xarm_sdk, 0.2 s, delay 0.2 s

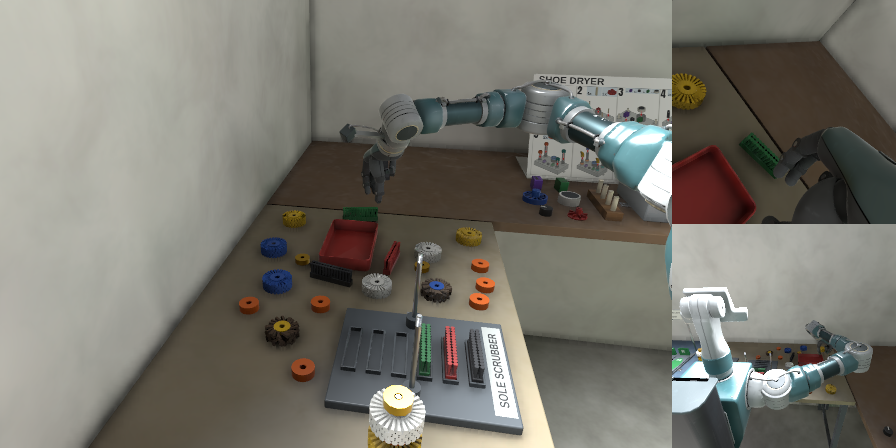R 545 -433 111, -2 1 -100, 35 -94 -1, 37, tips 15 20 124, 24 72 125, 6 73 125, -10 40 66, -21 39 60. Base. Camera 501 574 538, 12 -88 -45, -99 -14 1
arm.set_servo_cartesian([545.1, -432.7, 111.4, -179.2, 0.7, 20.4])
arm.set_gripper_position(329)
arm.move_thumb(14.6, 20.5, 123.9)
arm.move_index(23.6, 72.3, 125.1)
arm.move_middle(6.1, 72.9, 125.2)
arm.move_ring(-9.9, 39.9, 65.8)
arm.move_little(-21.0, 39.3, 59.7)
base.move(0.0, 0.0, 0.0)

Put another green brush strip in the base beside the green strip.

arm.set_servo_cartesian([563.4, -505.7, 81.5, -179.6, 0.2, 11.3])
arm.set_gripper_position(328)
arm.move_thumb(14.7, 20.3, 124.0)
arm.move_middle(6.0, 73.2, 124.9)
arm.move_ring(-10.0, 39.8, 65.0)
arm.move_little(-21.5, 39.3, 59.0)
